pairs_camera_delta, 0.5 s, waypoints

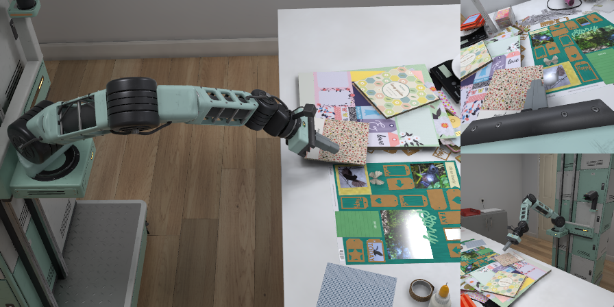R 253 -14 1615, 85 40 35, -5 72 -69, 0. Camera 1220, -6 -70 -71

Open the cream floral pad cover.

position x=-10 y=+28 z=-13 rotation rx=-0.5 ry=+0.1 rz=+0.4
